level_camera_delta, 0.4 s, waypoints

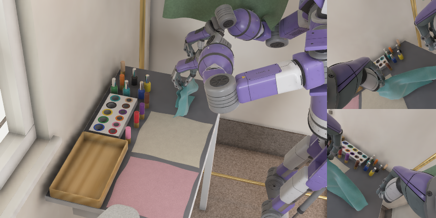R 167 1111 1698, 0 100 0, -97 0 25, 0, tips 12 45 122, 21 46 124, 4 51 124, -13 47 122. L 129 1110 1518, 0 100 0, 97 0 -25, 0, tips 15 -49 122, 21 -62 125, 4 -66 125, -12 -61 122. Base. Camera 1281, 3 63 78, 100 -4 0

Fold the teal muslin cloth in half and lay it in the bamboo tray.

R495495462500500500500t505509497i499493497m501498499r500502500 L496497463499501499499t502492497i499508497m500502499r500499500 B500500500
